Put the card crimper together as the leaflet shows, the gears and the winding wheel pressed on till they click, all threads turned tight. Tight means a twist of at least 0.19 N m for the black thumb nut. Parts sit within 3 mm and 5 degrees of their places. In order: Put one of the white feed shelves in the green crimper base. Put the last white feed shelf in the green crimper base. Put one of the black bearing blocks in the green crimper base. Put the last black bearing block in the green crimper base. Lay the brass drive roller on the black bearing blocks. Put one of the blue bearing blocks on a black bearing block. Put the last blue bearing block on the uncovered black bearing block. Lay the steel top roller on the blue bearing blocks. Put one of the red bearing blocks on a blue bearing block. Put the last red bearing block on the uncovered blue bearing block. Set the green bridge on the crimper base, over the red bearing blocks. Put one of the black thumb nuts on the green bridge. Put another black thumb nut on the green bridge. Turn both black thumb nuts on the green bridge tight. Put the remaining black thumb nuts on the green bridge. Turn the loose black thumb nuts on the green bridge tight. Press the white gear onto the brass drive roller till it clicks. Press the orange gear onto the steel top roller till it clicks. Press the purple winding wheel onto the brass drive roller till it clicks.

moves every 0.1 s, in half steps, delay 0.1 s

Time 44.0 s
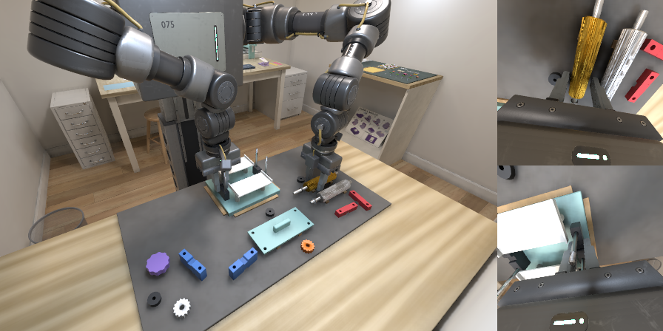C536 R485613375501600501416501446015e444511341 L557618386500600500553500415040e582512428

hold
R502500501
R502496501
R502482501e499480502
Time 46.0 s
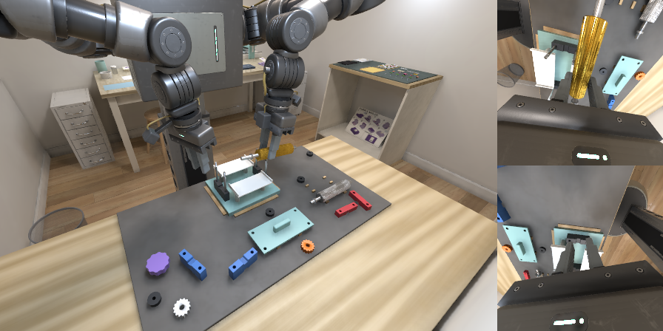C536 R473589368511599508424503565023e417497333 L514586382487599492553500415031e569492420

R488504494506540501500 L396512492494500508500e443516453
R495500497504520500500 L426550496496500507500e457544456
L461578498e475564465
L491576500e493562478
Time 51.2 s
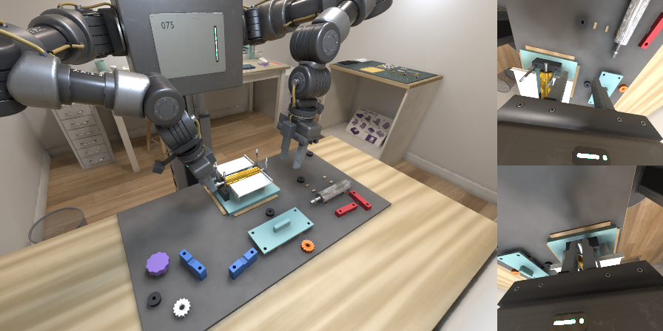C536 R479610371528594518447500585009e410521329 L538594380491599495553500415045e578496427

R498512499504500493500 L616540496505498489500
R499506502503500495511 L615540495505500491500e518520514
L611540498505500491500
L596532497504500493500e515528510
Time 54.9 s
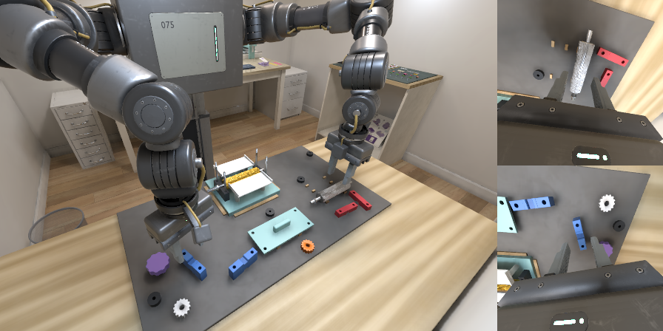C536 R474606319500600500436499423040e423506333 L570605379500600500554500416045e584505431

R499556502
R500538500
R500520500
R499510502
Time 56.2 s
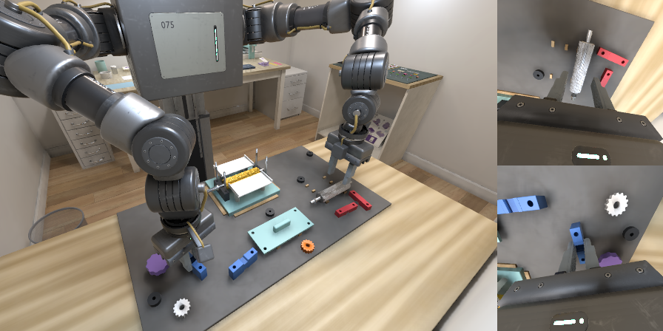C536 R474617319500600500436500423016e424513333 L570605379500600500554500416045e584505431

R499492502
R499478502
R504460518500502500500
R510444543500506500500
R516436571500510500500
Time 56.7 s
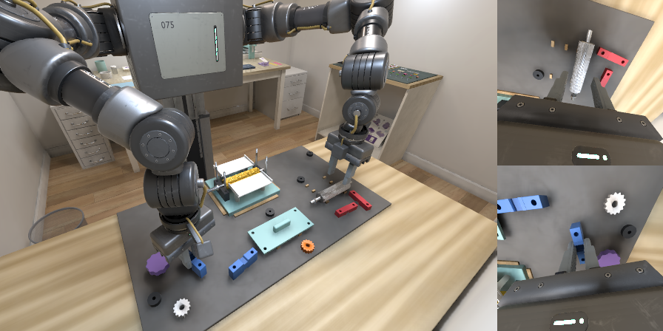C536 R475612320500600500435500424015e423509333 L570605379500600500554500416045e584505431

R520436589500514500500
R523440597502514501500
R525442598502514501500
R524444599502516501500e529458519
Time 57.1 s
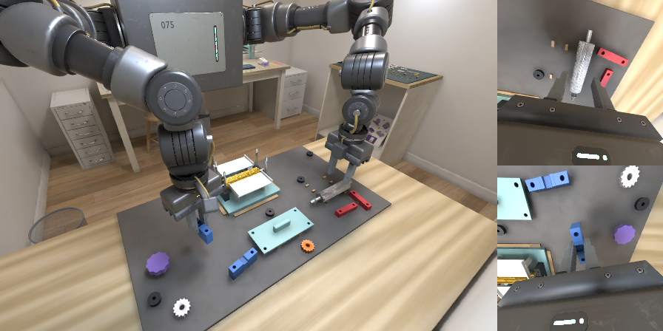C536 R478600337500600500429500429015e424501334 L570605379500600500554500416045e584505431

R524444599500516500500
R525448602500516500500
R525452602500516500500
R524462604502516501500
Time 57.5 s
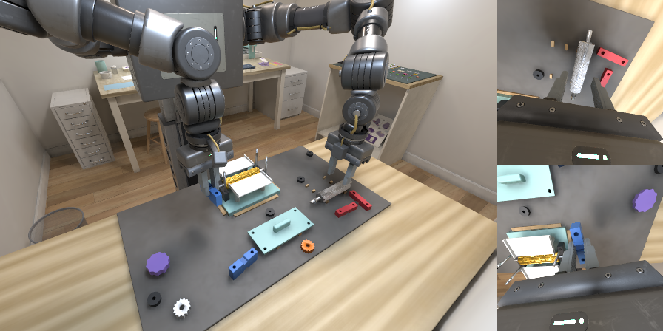C536 R482591353501600499423500436015e429495337 L570605379500600500554500416045e584505431

R525470605502516501500
R521482591502514501500
R517490569500510500500
R511496541500506500500
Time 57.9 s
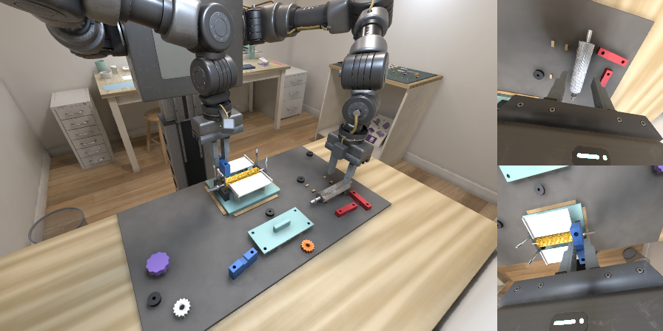C536 R487585372500600500417500444015e439492343 L570605379500600500554500416045e584505431

R504498518
hold
R498500499
hold
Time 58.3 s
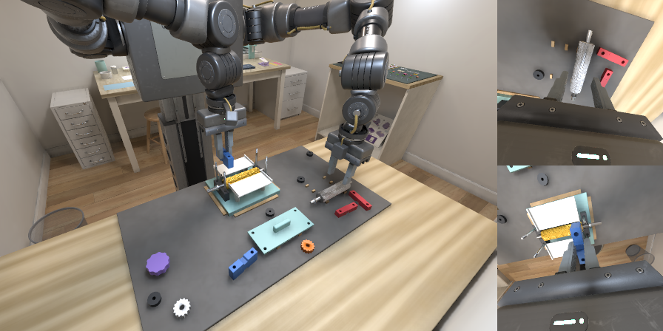C536 R488585377500600500416500446015e442491345 L570605379500600500554500416045e584505431

R498500499
R494502495503500499500
R487506491505500498500
R481510488508500497500
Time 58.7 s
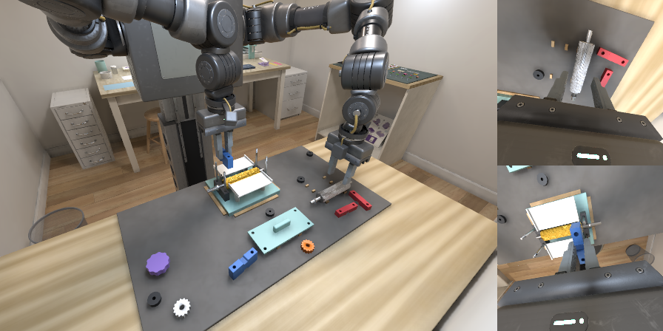C536 R488585377500600500416500446015e442492344 L570605379500600500554500416045e584505431

R481510488508500497500
R488510492
R496508496
R500510500
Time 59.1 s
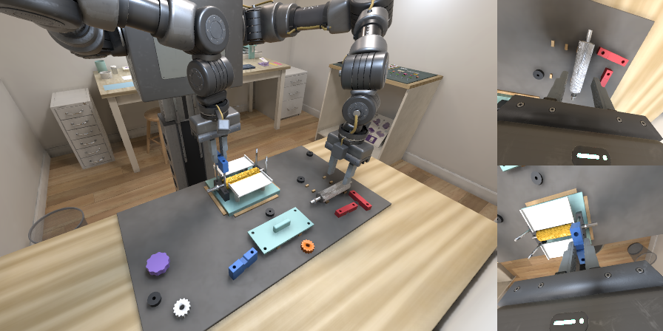C536 R485587375502600505416504446015e436494341 L570605379500600500554500416045e584505431

R500512500
R500516500e506504501
R498516499
R498516499
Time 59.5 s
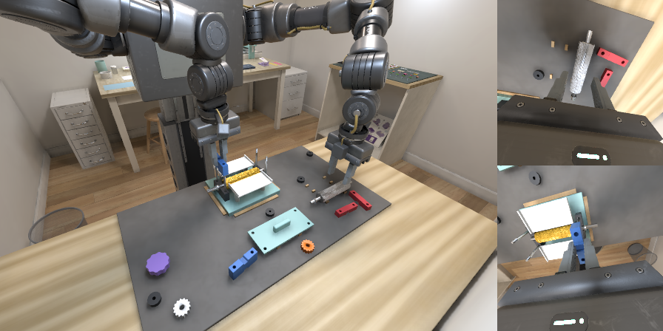C536 R485589375502600505416504446015e437496340 L570605379500600500554500416045e584505431

R498516499
R499514497
R499512497
R499508497
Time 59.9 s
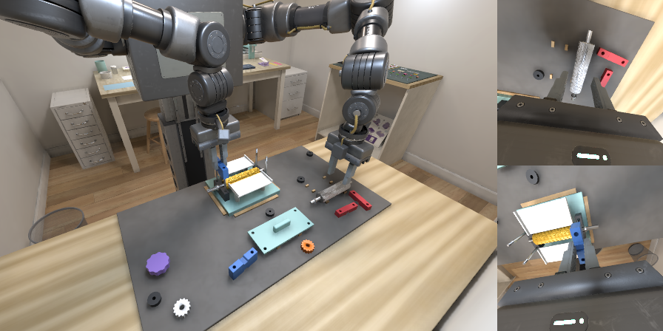C536 R485592375502600505416504446015e437497340 L570605379500600500554500416045e584505431

hold
R499502497
hold
hold
R498514499495500502500
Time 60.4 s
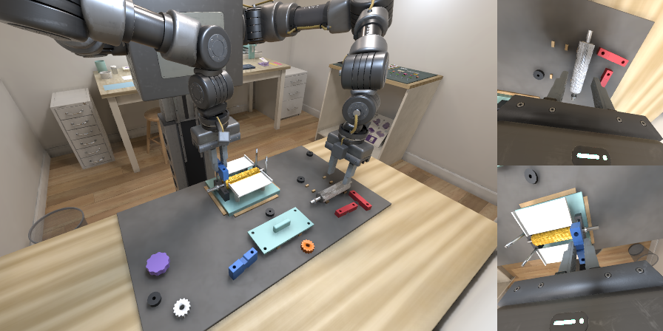C536 R485593375502600505416504446015e437498340 L570605379500600500554500416045e584505431

R497528501492500503500
R497546501492500503500
R498554499
R498548499
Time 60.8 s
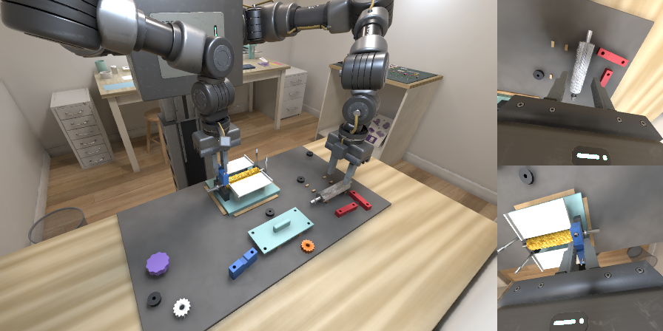C536 R485599375501600501416501446015e441501341 L570605379500600500554500416045e584505431

R498534499
R498520499
R498512499500500500511
hold
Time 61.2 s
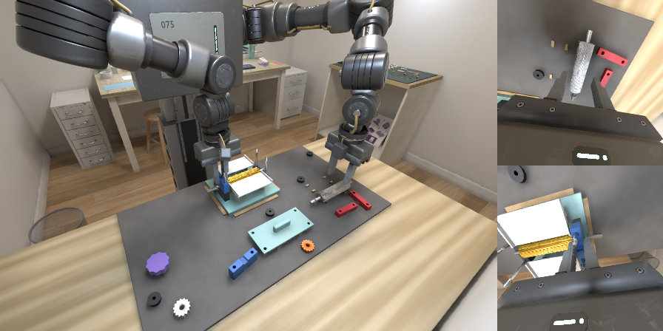C536 R485605375501600501416501446015e442507341 L570605379500600500554500416045e584505431

hold
hold
R500496500
R502482501
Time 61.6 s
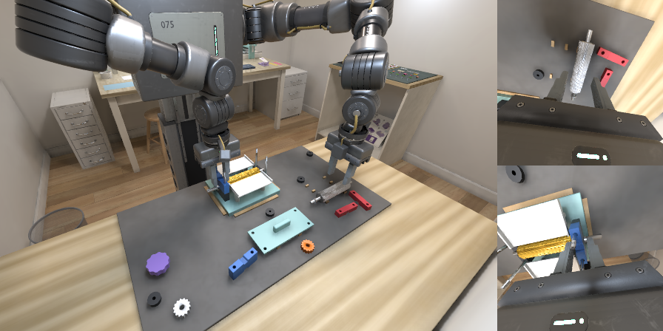C536 R484606375501600501416501446026e442508341 L570605379500600500554500416045e584505431

R501464498500502500500
R505438485500510500500
R510422467499524502514
R520434438499544502500
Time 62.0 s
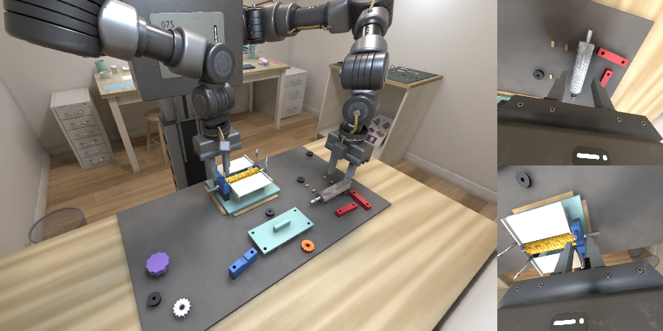C536 R485596372501600501412501452026e439500341 L570605379500600500554500416045e584505431

R525462414499562502500e478476495
R532488397500574500500e483496494
R532504393500576500500
R534514394500576500500
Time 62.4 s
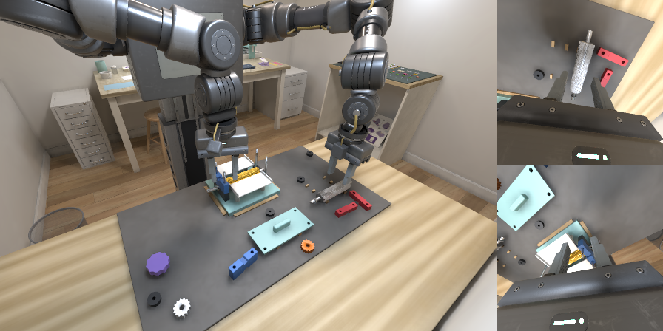C536 R490591357500600501401500487040e436497340 L570605379500600500554500416045e584505431

R533522396500576500500
R533532396499576502500
R533538396497574501500
R533542400497572501500
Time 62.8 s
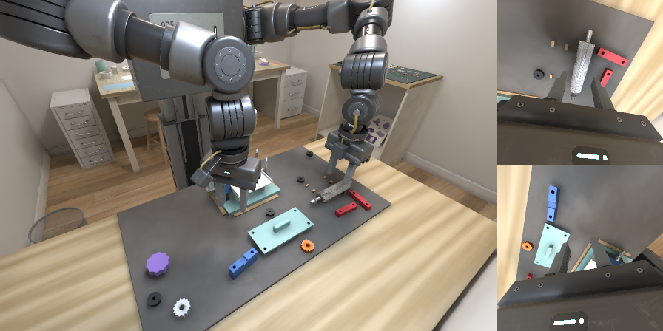C536 R497596335500600501409499541040e440506340 L570605379500600500554500416045e584505431

R530542405498568499500
R522532426498552499500
R515522449498536499500
R510510476498518499500
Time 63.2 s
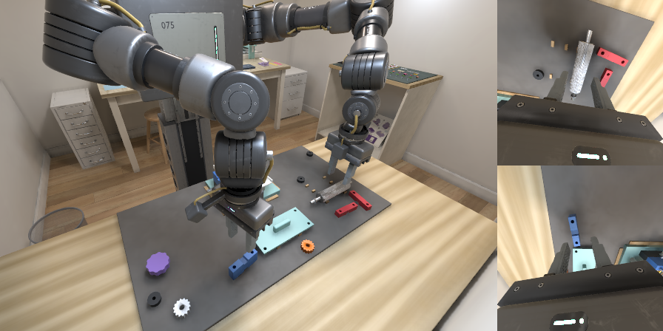C536 R501602321500600501428499569040e446513342 L570605379500600500554500416045e584505431

hold
hold
hold
R498516499499500502500
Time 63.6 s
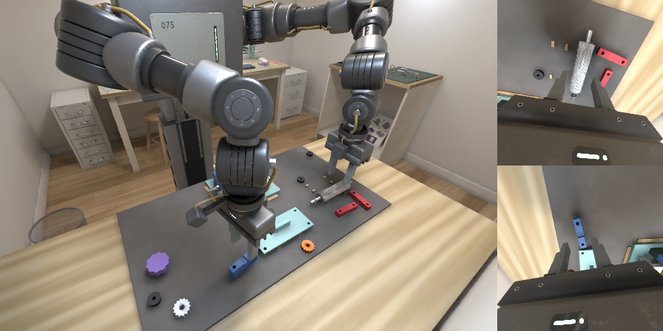C536 R502603319500600500432500573040e449515344 L570605379500600500554500416045e584505431

R498534499
R499554502
R499560502
R499552502
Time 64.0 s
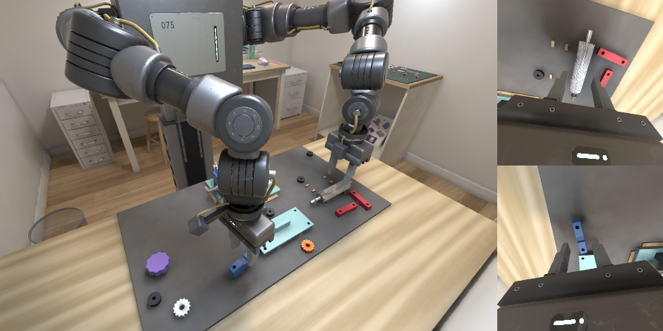C536 R502611319499600500432499573040e450521345 L570605379500600500554500416045e584505431

R498538499
R500520500
R500512500498500499460
hold
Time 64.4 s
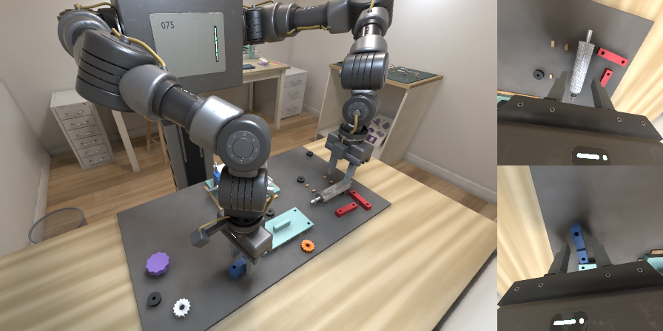C536 R502616319499600500432500573040e451524345 L570605379500600500554500416045e584505431

R500502500
hold
hold
hold
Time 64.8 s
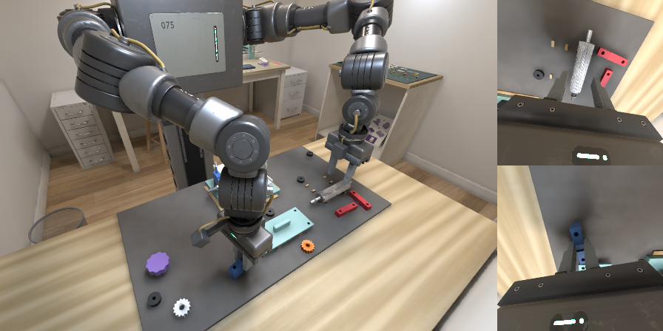C536 R502617319500600499432500573015e451524345 L570605379500600500554500416045e584505431

R500498500
R499484502500498500500
R502466510500494500500
R507446535500482500500
R513438567502466501500e491442495
R518438592502452501500e496436500
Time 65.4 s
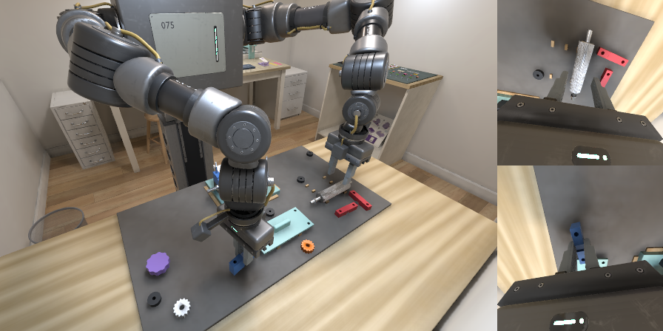C536 R502612321500600499429500570015e449521344 L570605379500600500554500416045e584505431

R520446607501446503500
R524452613502442501500
R524454613502442501500
R524454613502442501500
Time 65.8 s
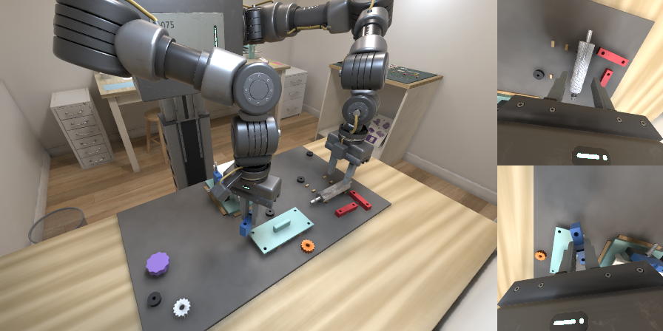C536 R506601340499600499410500543015e450510345 L570605379500600500554500416045e584505431

R523454615500442500500
R522454612500442500500
R523456615502440501500
R523460615502440501500
